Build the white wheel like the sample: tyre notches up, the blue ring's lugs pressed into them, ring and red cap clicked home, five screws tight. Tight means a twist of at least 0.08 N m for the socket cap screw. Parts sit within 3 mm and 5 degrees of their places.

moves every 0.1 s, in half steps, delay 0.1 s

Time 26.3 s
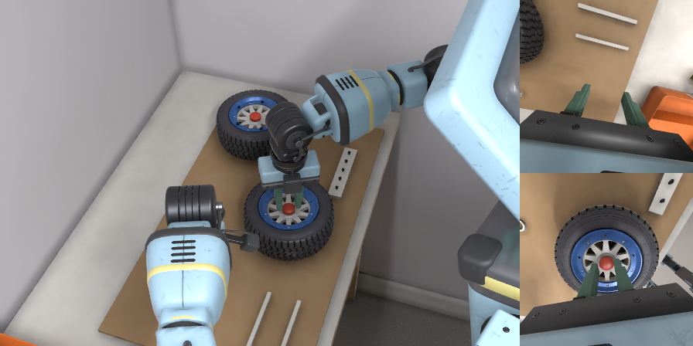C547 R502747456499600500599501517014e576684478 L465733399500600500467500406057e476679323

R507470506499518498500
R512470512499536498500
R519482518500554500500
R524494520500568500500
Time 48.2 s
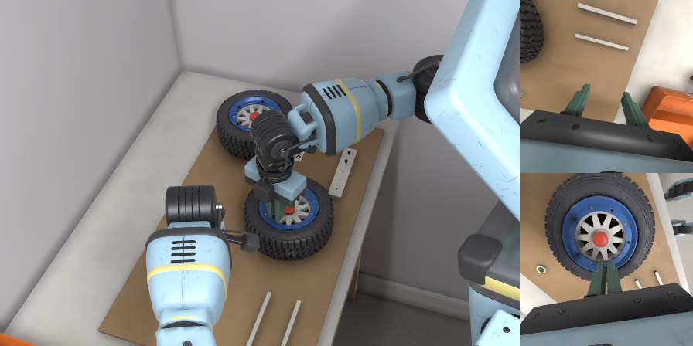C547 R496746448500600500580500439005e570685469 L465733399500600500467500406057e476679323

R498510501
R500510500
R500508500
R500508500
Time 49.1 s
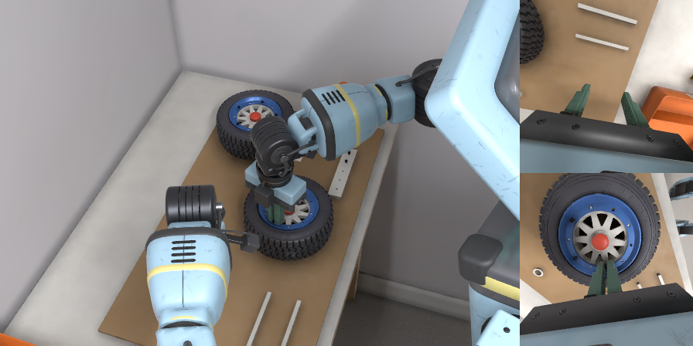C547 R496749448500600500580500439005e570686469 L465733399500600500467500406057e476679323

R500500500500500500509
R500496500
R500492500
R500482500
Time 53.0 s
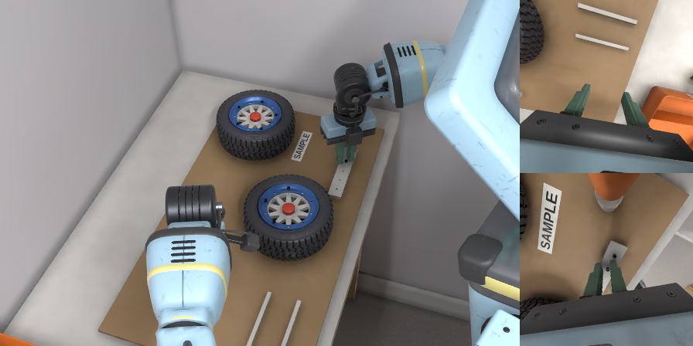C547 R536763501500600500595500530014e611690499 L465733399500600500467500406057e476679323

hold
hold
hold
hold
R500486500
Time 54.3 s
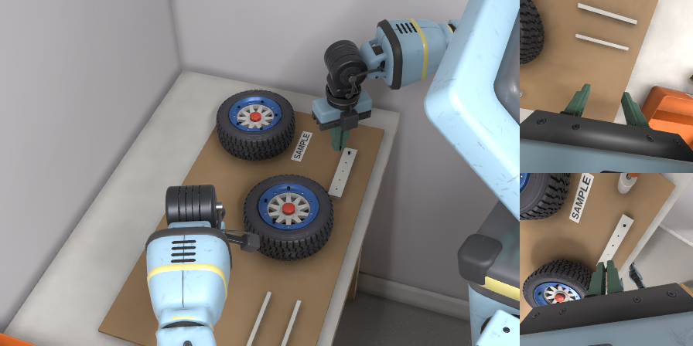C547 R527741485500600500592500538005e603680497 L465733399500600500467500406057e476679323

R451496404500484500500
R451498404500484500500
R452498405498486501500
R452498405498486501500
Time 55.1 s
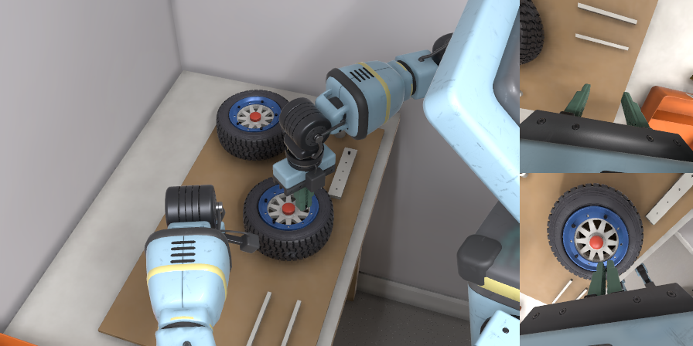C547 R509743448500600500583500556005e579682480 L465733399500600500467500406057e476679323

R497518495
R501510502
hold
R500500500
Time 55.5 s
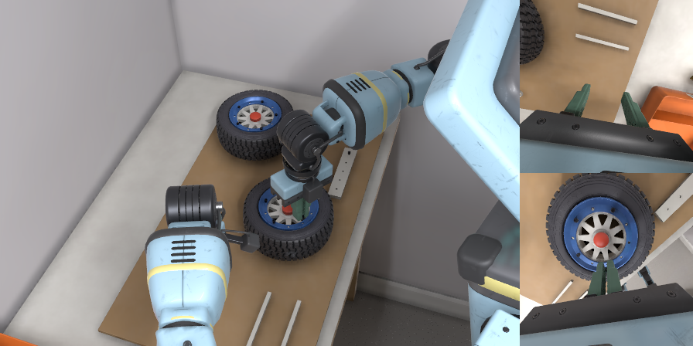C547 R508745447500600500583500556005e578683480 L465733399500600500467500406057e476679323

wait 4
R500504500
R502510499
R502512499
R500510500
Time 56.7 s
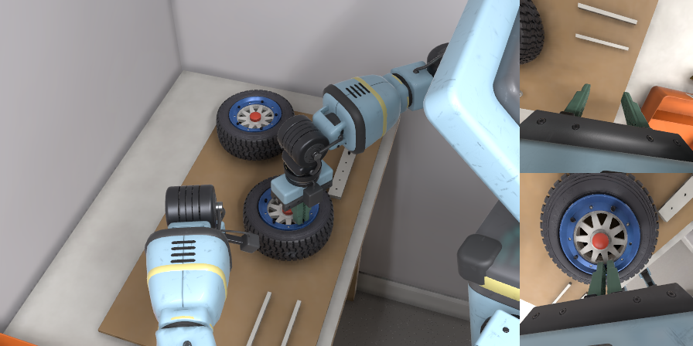C547 R508749447500600500583500556005e578685479 L465733399500600500467500406057e476679323

hold
hold
hold
R500502500500500500510
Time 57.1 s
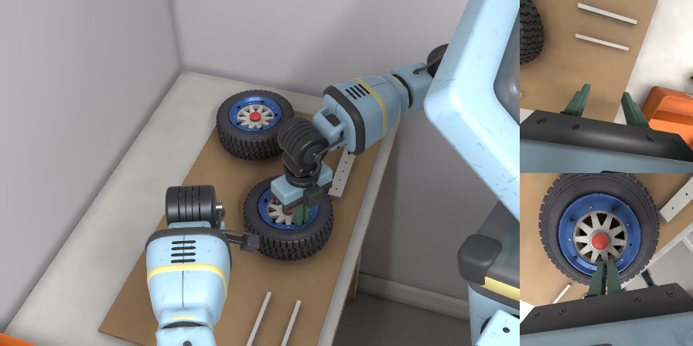C547 R508749447500600500583500556005e578685479 L465733399500600500467500406057e476679323

R500500500500500500509
R500496500
R500492500
R500484500
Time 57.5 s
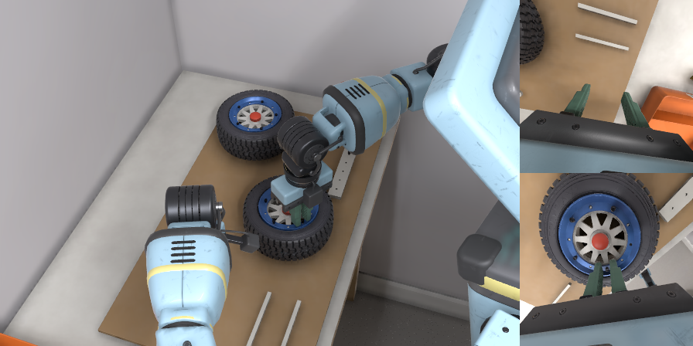C547 R509748447500600500583500556014e578685479 L465733399500600500467500406057e476680323

R501476502
R508468518500502500500
R518464538500506500500
R530476561500512500500
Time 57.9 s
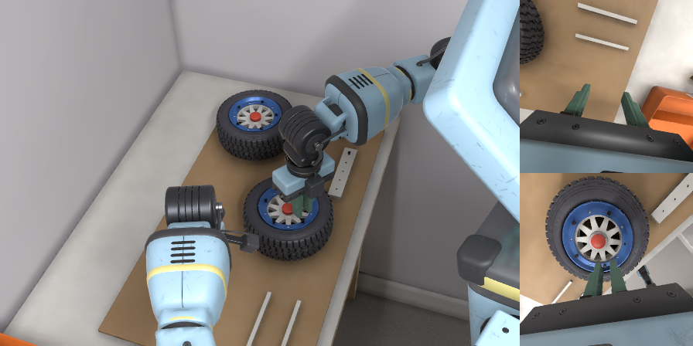C547 R511741453499600500584500554014e581681483 L465733399500600500467500406057e476679323

R541494580499514498500e551488545
R544502590499516498500 Le500494500
R542500591500516500500
R544500590500516500500
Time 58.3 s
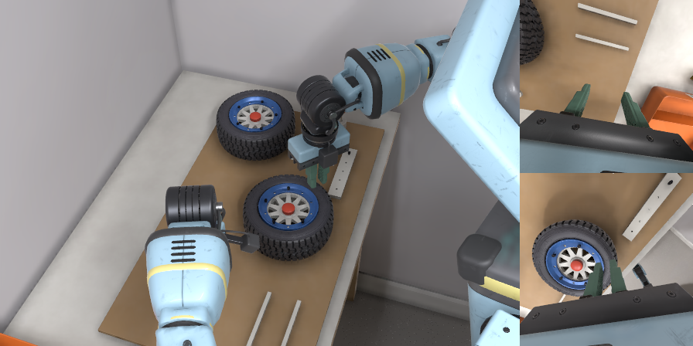C547 R520741470500600500590500544014e594680492 L465733399500600500467500406057e476679323

R544502590500516500500
R545500592500516500500
R545500592500516500500
R544506590500516500500
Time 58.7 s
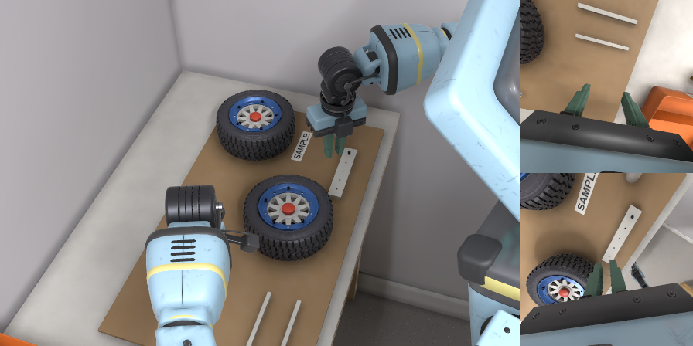C547 R531741493500600500595500532014e606680498 L465733399500600500467500406057e476679323

R542514586500516500500
R534534573500512500500
R524554553502508499500
R517562532502506499500
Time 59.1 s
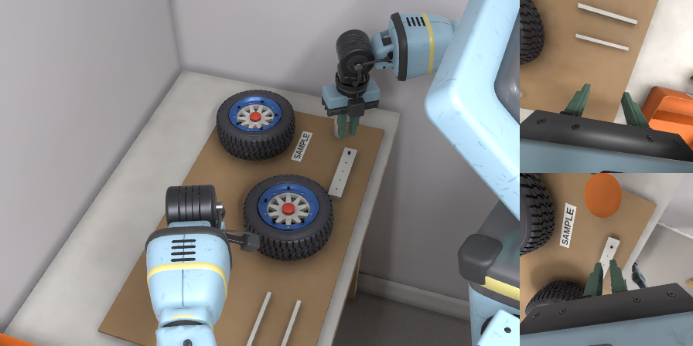C547 R537748506500600500597500524014e614683501 L465733399500600500467500406057e476679323

R507554515
R502538504
R500520500
R498508501
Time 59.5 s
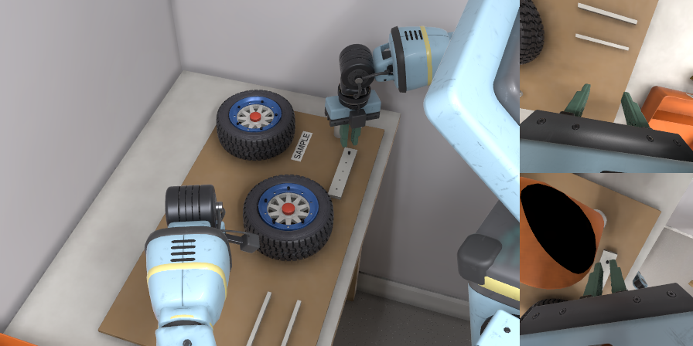C547 R538757508500600500597500523014e614687500 L465733399500600500467500406057e476679323

hold
hold
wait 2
R502506499
R502514499
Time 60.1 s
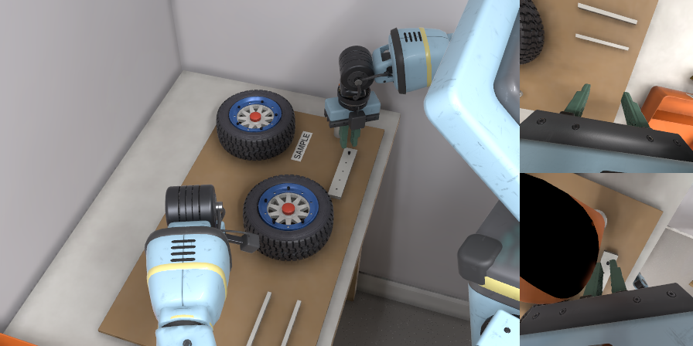C547 R538758508500600500597500523014e614688500 L465733399500600500467500406057e476679323

R501522502
R501524502
R500518500
R500510500
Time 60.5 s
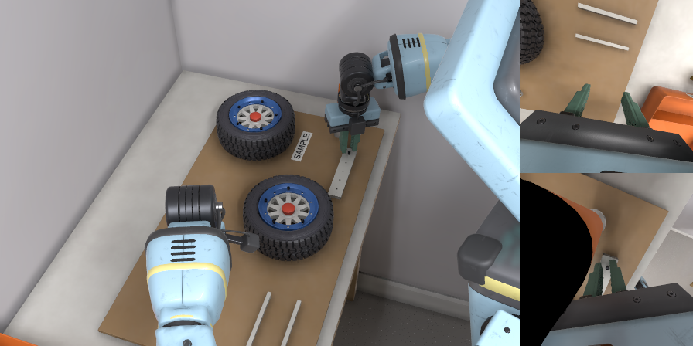C547 R538762508500600500597500523014e613690500 L465733399500600500467500406057e476679323

R500506500
hold
hold
R500500500500500500486
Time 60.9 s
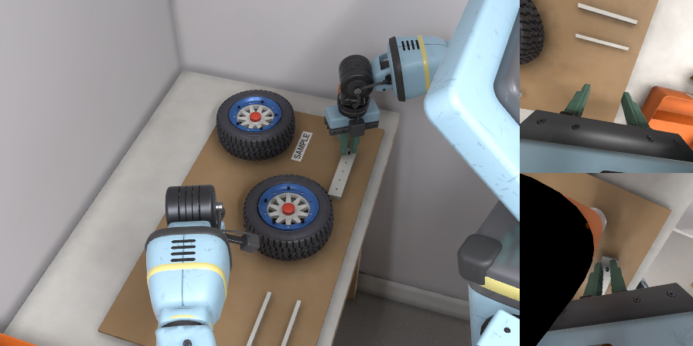C547 R538763508500600500597500523014e613690500 L465733399500600500467500406057e476679323

hold
hold
hold
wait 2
R500488500
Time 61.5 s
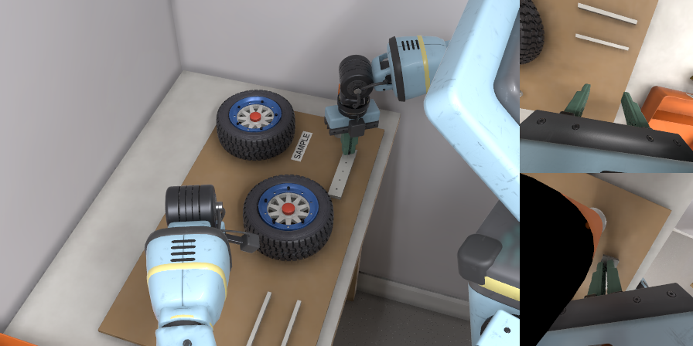C547 R538763508500600500597500523005e613690500 L465733399500600500467500406057e476679323

R500472500
R500448500
R497428495500498500500
R492418482500486500500e497456503
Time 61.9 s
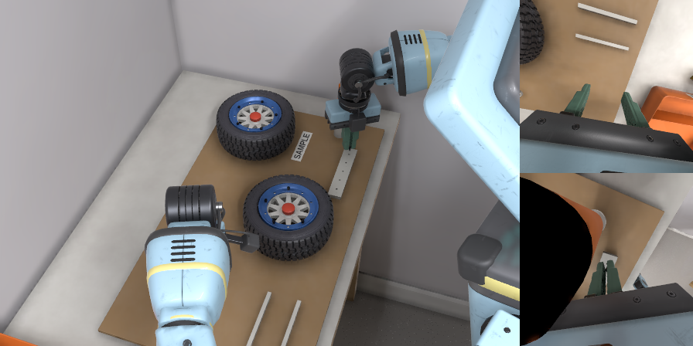C547 R538752508499600500597501523005e614685501 L465733399500600500467500406057e476679323

R485424467499472498500
R474450453499458498500
R469478442500450500500
R466492436500446500500
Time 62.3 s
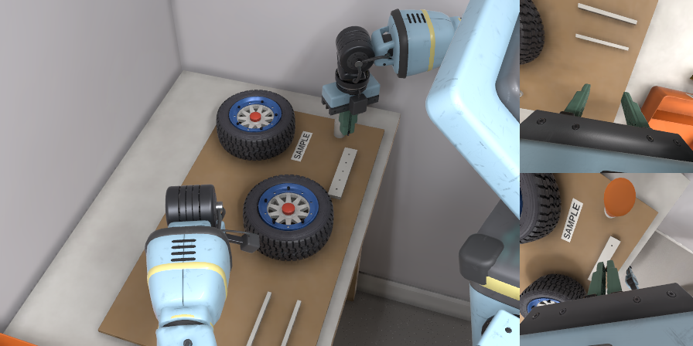C547 R534741500500600500589500546005e610680500 L465733399500600500467500406057e476679323

R464494437500444500500
R466498436500444500500
R466498436500446500500
R466500436500444500500
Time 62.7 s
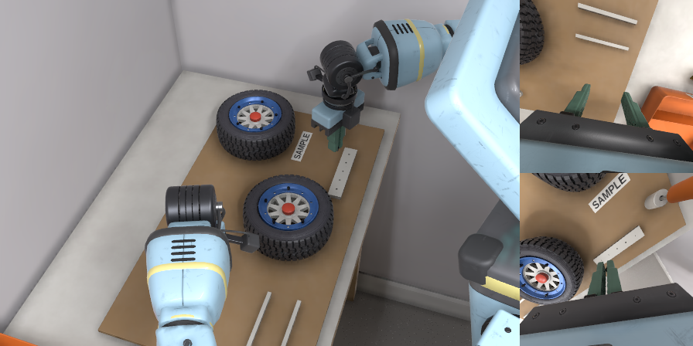C547 R526740486500600500562500579005e601679496 L465733399500600500467500406057e476679323

R467500438500444500500
R466498436500444500500
R466498436500446500500
R467498438501446502500
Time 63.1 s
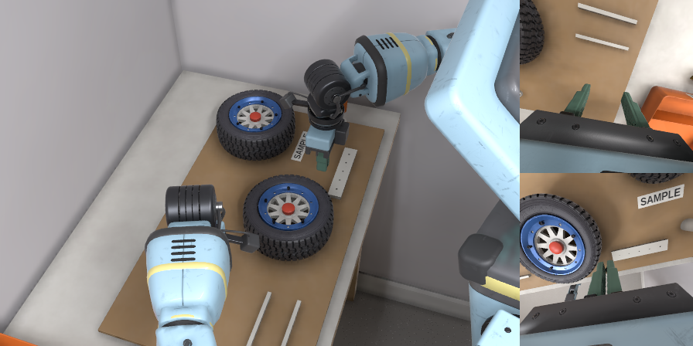C547 R519740472500600500523500597005e592680491 L465733399500600500467500406057e476679323

R469500442501450502500
R476512454500460500500
R485526472500474500500
R492526488498488501500
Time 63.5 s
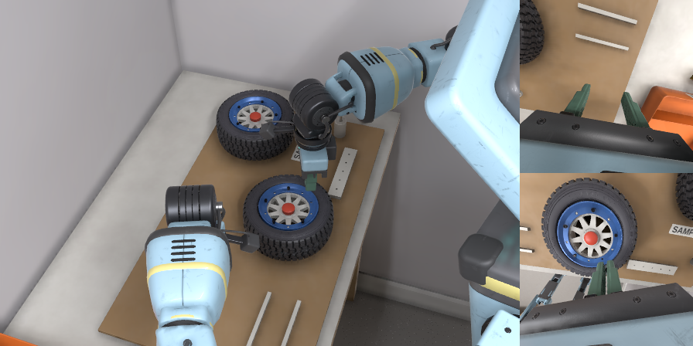C547 R513743460500600500487500599005e585681486 L465733399500600500467500406057e476679323

R498518496
R500510500500500500500
hold
hold
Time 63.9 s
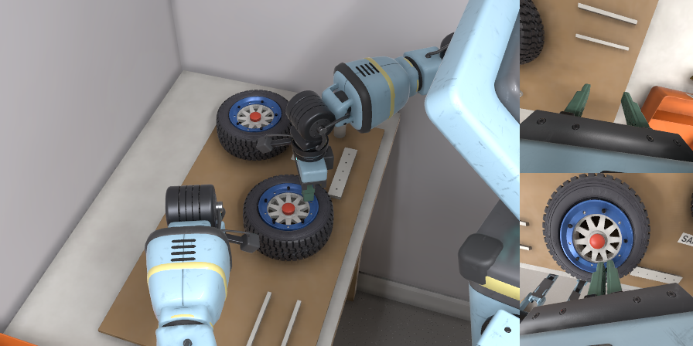C547 R512745459500600500485500599005e585683485 L465733399500600500467500406057e476679323

hold
hold
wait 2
R502504499
R504510498
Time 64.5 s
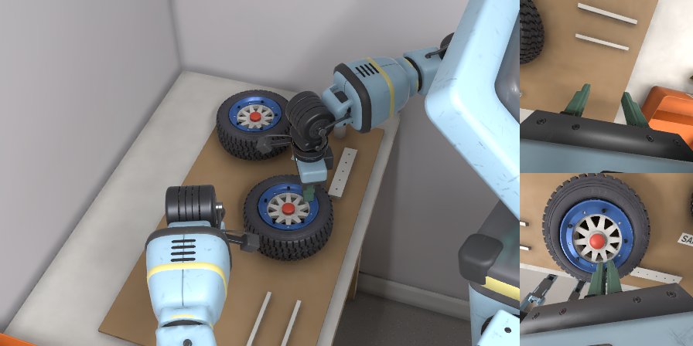C547 R512745459500600500485500599005e585683485 L465733399500600500467500406057e476679323

R503514501
R500512500
R500510500
R500508500
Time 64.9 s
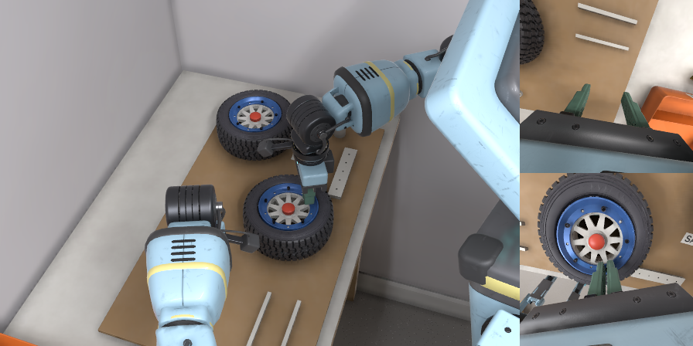C547 R513748459500600500485500599005e585684485 L465733399500600500467500406057e476679323

R500508500
R500506500
R500504500
hold
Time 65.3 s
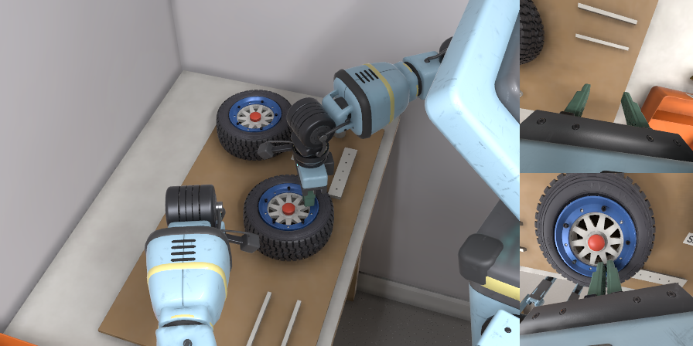C547 R513749459500600500485500599005e585685485 L465733399500600500467500406057e476678323

hold
R500502500500500500510
R500500500500500500509
R500498500
R500494500
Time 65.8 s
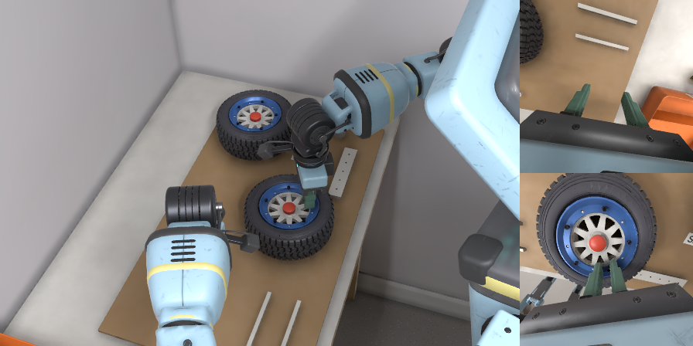C547 R513749459500600500485500599014e585685485 L465733399500600500467500406057e476679323

R500482500
R501470502500502500500 L500500500500498500540
R502458510500516500500 L502500504503496497540
R507452521500534500531 L506500508506492495540
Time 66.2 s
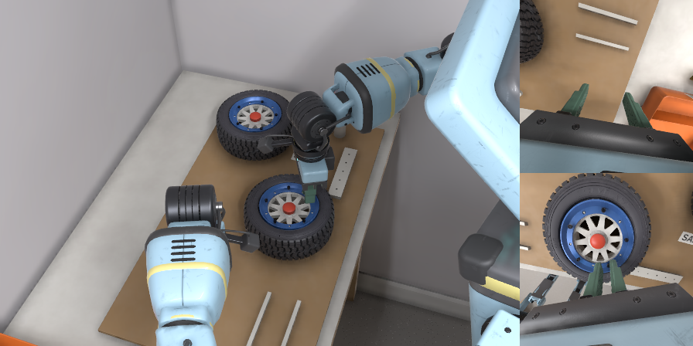C547 R513743460500600500491500600014e585682486 L465733400501600501468501405077e476679323

R511460533500552500500 L512498516514482491533
R515476542500568500500e522480519 L517496527520474486500
R514482544500574500500 L520496533522470481500
R515482546499574498500 L520496533522468477500
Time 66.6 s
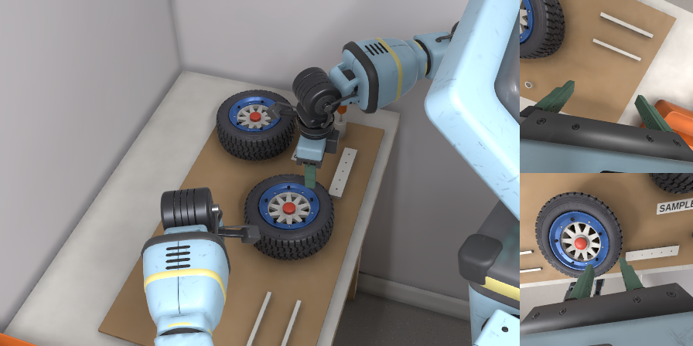C547 R516736468500600500538500593045e590677490 L469733405509598515486516402110e476681321

R515482546498574501500 L522494534523468474500
R517484545500574500500 L522494534523468474500
R516482543499574498500 L522494534521468473500
R514482544500574500500 L520492535520470471500
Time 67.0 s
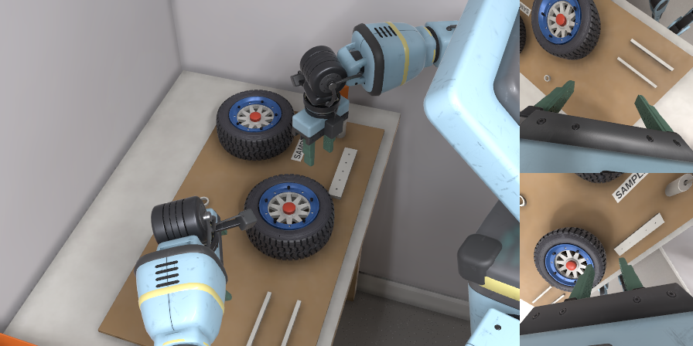C547 R519732478500600500582500557045e595676493 L474731413523591535515532407110e476686318

R515484546500574500500 L520492535519472469500
R515482546500576500500 L522494534518472467500
R515482546500574500500 L521492532516472468500
R517484545500574500500 L520490533517474466500
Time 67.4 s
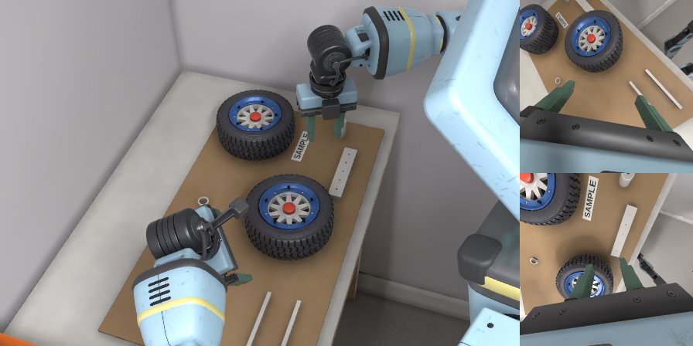C547 R523728489500600500600500504045e599674495 L478729420534578553544537418110e477691316

R516484543500574500500 L520492535516476464500
R514484544500574500500 L522492534514476463500e505522497
R515482546498574501500 L521490532513478461500e506522499
R516484548498574501500 L519490531513480461500
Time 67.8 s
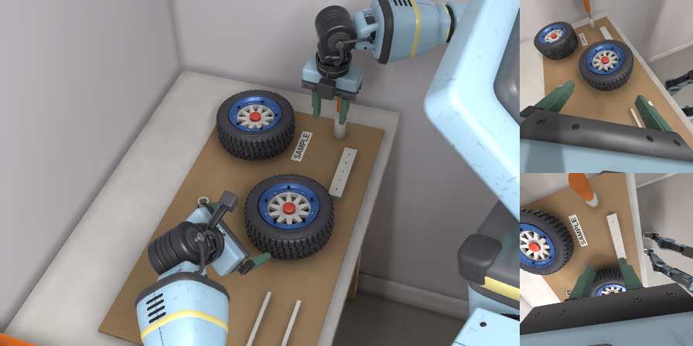C547 R526724499500600500586500449045e603672497 L483727427543560567567529432110e479696316

R516488548499574498500 L519490531514482458500
R517490552499572498500 L521490532513484457500
R519494555500570500500e513490505 L522494534512486459500
R520498557500570500500 L525504539509488463500
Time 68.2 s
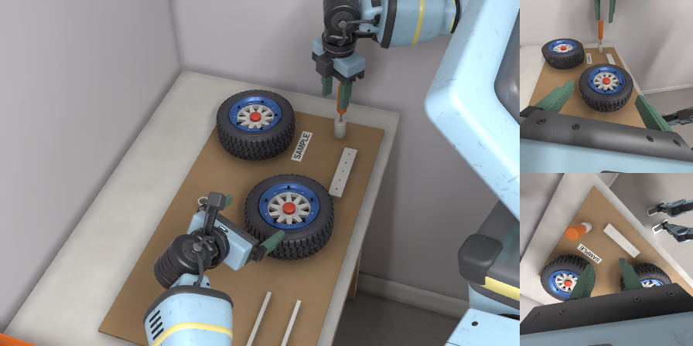C547 R530722512500600499539499408045e606671498 L488725436550536579582508444110e481704317

R521500559500568500500 L532528549506492471500
R520502557500566500500 L538552558503496483500
R516500550500556500500 L535554552
R511500539502544499500 L527546540502500499500
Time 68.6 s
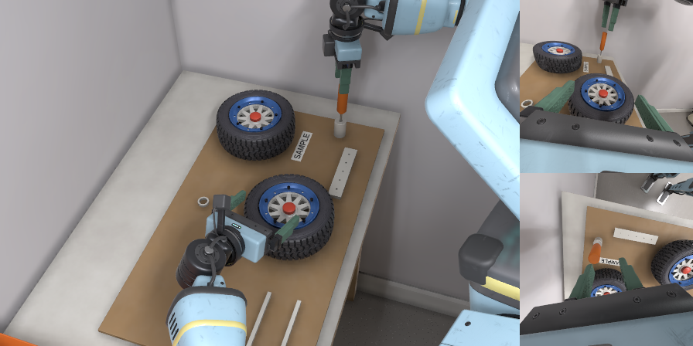C547 R534722523500600499494499400045e607671499 L496735447552528581584500446110e485714327

R506500523502528499500 L515532524
R503500512500516500500 L509518514
L504506505
R501500502
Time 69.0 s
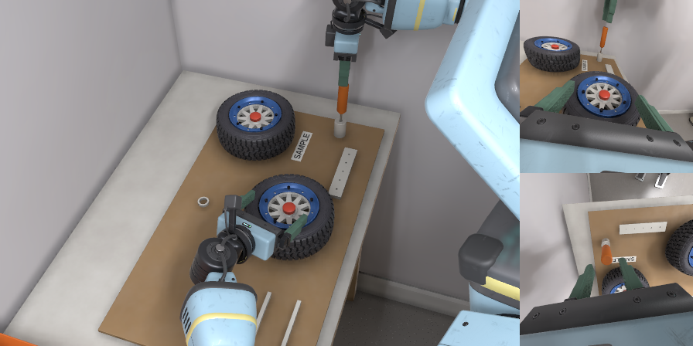C547 R535722526500600499483499401045e607671499 L497738450552528581584500446110e487717331

hold
hold
hold
R501512497502500499500 L501508502
R501526497 L501516502
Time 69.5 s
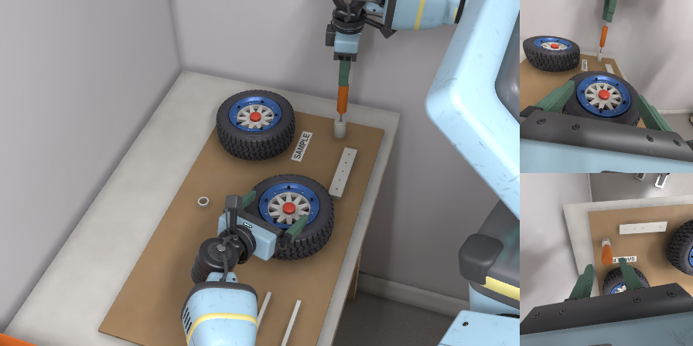C547 R535724526500600500483500401045e607671499 L497740450552528581584500446110e487717331

R502550499502500499500 L503522501
R502564499503500501500 L503522501
R500568500 L503520501
R500556500 L503514501
